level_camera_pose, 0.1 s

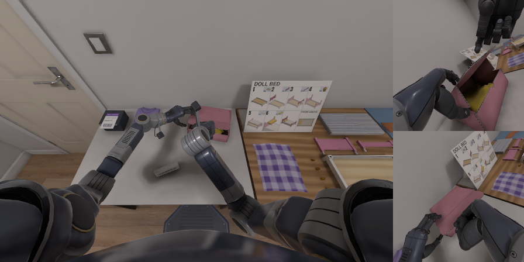R 8 502 373, -44 66 61, 90 26 36, 0, tips 21 44 80, 17 48 125, 6 43 74, -10 40 66, -22 39 60. L -38 579 464, 62 74 24, -63 66 -42, 70, tips 15 -4 125, 23 -89 125, 6 -90 125, -10 -40 66, -21 -39 59. Base. Head 0 56. Camera 1487, 0 83 56, 100 0 0
R502625343456566561590526536000t500500500i500500500m500500500r500500500l500500500 L490645366562574524437566458070t500500500i500500500m500500500r500500500l500500500 B500500500 E500500

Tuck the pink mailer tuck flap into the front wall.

R505626345458566562590526533000r500501500 L490645366562575524437566458069t500499500i500501500m500501500l499500500
